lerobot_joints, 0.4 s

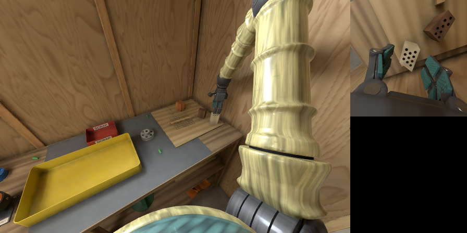R joints 145 28 -32 97 -2 -40 89, 608 -699 143, 0 1 -100, 78 -63 -1, 71. Torso joints 684. Base. Head -31 39. Camera 122 -47 684, 66 -40 -63, -52 -85 0
{"j1.pos": 145.0, "j2.pos": 28.3, "j3.pos": -31.8, "j4.pos": 96.6, "j5.pos": -2.0, "j6.pos": -40.1, "j7.pos": 88.7, "grip.pos": 63, "t1.pos": 684.0, "forward.pos": 0.0, "left.pos": 0.0, "turn_left.pos": 0.0, "pan.pos": -31.5, "tilt.pos": 39.1}

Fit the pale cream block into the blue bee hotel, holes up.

{"j1.pos": 144.1, "j2.pos": 28.8, "j3.pos": -31.6, "j4.pos": 96.3, "j5.pos": -2.0, "j6.pos": -39.4, "j7.pos": 88.4, "grip.pos": 63, "t1.pos": 683.4, "forward.pos": -0.1, "left.pos": 0.0, "turn_left.pos": 0.0, "pan.pos": -31.4, "tilt.pos": 39.1}
